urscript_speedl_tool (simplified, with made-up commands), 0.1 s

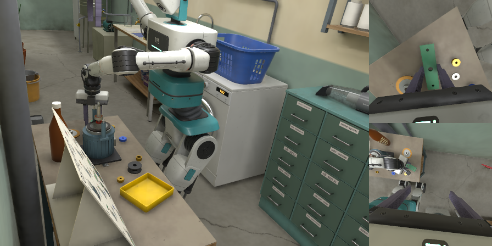R -389 227 1462, 0 100 0, -48 0 88, 128. L -340 649 1236, 0 100 0, 99 0 12, 42. Base. Camera 1432, 5 43 90, 99 -11 0

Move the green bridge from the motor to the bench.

right: speedl(in_tool([0.000, 0.000, 0.000, 0.00, 0.00, 0.00]), a=5)
right: rq_move(0)
left: speedl(in_tool([0.000, 0.000, 0.000, 0.00, 0.00, 0.00]), a=5)
left: rq_move(141)
set_base([0.000, 0.000, 0.00])
